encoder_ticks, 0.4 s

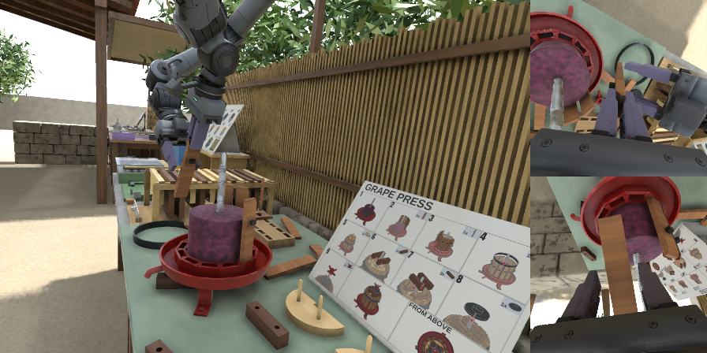R joints 38 32 -81 72 -57 8 -5, 316 -92 271, -34 56 -76, -85 -52 0, 53. L joints 52 20 -109 104 -32 -47 -2, 290 -49 333, 22 -35 -91, 48 -78 41, 11. Torso joints 787. Base. Camera 228 695 396, -15 -97 -18, -99 14 9
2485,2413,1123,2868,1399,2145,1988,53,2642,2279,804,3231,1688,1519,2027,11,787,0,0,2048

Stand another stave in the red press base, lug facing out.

2462,2560,1152,3027,1388,2080,2057,53,2612,2247,865,3262,1553,1461,2157,0,787,0,0,2048
